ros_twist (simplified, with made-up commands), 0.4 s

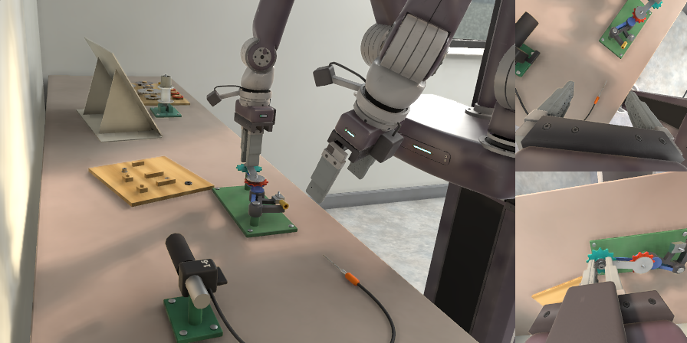R 355 -225 81, 1 0 -100, -7 100 0, 18. L 350 132 171, 8 -42 -90, -90 -43 13, 94. Base. Camera 718 709 419, -36 -87 -34, -93 35 7

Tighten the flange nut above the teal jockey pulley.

right_twist: {linear: {x: 0.001, y: 0.000, z: -0.001}, angular: {x: 0.00, y: 0.00, z: 1.23}}
right_gripper: {position: 0.018}
left_twist: {linear: {x: 0.000, y: 0.000, z: 0.000}, angular: {x: 0.00, y: 0.00, z: 0.00}}
left_gripper: {position: 0.094}
cmd_vel: {linear: {x: 0.000, y: 0.000}, angular: {z: 0.000}}
